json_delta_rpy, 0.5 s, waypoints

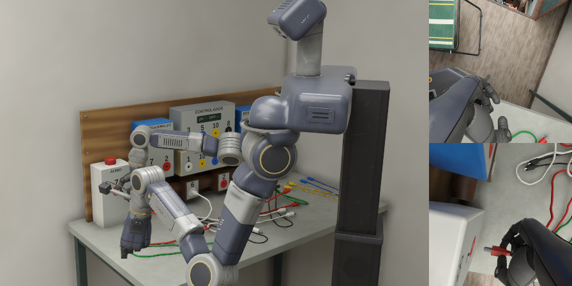R 673 -244 121, 65 32 -69, -56 -41 -72, 1, tips 14 37 105, 18 60 108, 7 46 62, -11 44 56, -22 42 51. L 498 69 130, 44 -67 -60, 9 -63 77, 13, tips 17 -27 106, 17 -67 108, 6 -43 74, -10 -40 66, -22 -39 59. Base. Camera -107 1266 769, 27 -93 -26, -96 -29 1

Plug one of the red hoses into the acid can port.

{"right": {"position": {"x": 7.6, "y": -5.6, "z": 0.9}, "rotation": {"roll": -1.3, "pitch": -1.2, "yaw": -3.1}, "grip": 0.00, "thumb": {"thumb_x": 5.0, "thumb_y": 12.6, "thumb_z": -6.8}, "index": {"index_x": 3.2, "index_y": -17.3, "index_z": -7.9}, "middle": {"middle_x": 0.0, "middle_y": 0.0, "middle_z": -1.3}, "ring": {"ring_x": 0.0, "ring_y": 1.0, "ring_z": -2.0}, "little": {"little_x": 0.0, "little_y": 1.0, "little_z": -1.0}}, "left": {"position": {"x": -0.3, "y": -0.1, "z": 0.3}, "grip": 0.14, "thumb": {"thumb_x": 0.0, "thumb_y": 0.1, "thumb_z": 0.0}, "index": {"index_x": -0.8, "index_y": -1.0, "index_z": -0.2}, "middle": {"middle_x": 0.0, "middle_y": -0.3, "middle_z": -0.4}, "little": {"little_x": 0.8, "little_y": -0.1, "little_z": -0.4}}, "base": {"forward": -0.3, "left": 0.2, "turn_left": 0.0}}
